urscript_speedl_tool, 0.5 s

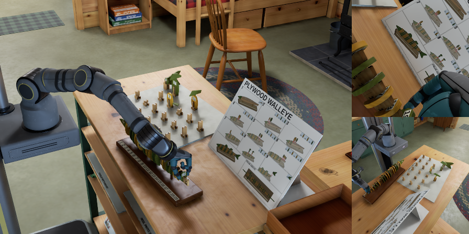R 25 971 1184, 11 99 -11, 84 -3 55, 11, tips 12 22 104, 13 55 105, 6 37 53. Base. Camera 1059, 0 53 85, 100 0 0

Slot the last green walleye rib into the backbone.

speedl(in_tool([0.003, 0.002, 0.017, 0.00, 0.00, 0.00]), a=5)
rq_move(255)
set_thumb([0.000, 0.000, 0.000])
set_index([0.000, 0.000, 0.000])
set_middle([0.000, 0.000, 0.000])
set_base([0.000, 0.000, 0.000])
